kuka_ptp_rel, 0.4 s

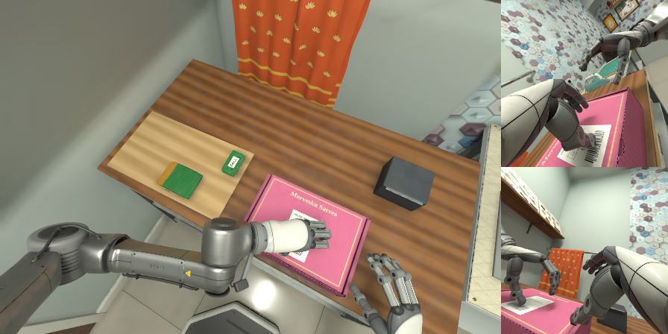R joints -14 25 -24 112 -24 12 62, 501 -148 159, 60 66 -46, 58 4 81, 88, tips 10 -1 134, 25 103 136, 6 103 136, -12 104 132. L joints 24 36 -62 117 8 -33 33, 519 -24 114, 27 -38 -88, -51 72 -47, 53, tips 13 -17 134, 25 -85 135, 6 -86 135, -11 -86 131. Torso joints 798. Base. Camera 385 37 729, 37 24 -90, 47 -88 -4

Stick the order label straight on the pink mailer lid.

R: PTP_REL {A1 3.00, A2 5.86, A3 4.07, A4 -3.78, A5 4.07, A6 3.75, A7 3.77}
R: GRIP(103.7)
R: SET_thumb({thumb_x -0.7, thumb_y -5.0, thumb_z -0.9})
R: SET_index({index_x 0.1, index_y 6.0, index_z -0.5})
R: SET_middle({middle_x 0.1, middle_y 6.1, middle_z 0.0})
R: SET_ring({ring_x 1.0, ring_y 5.7, ring_z -0.4})
L: PTP_REL {A1 -0.95, A2 -0.22, A3 -0.09, A4 0.03, A5 -0.79, A6 0.18, A7 -0.19}
L: GRIP(55.2)
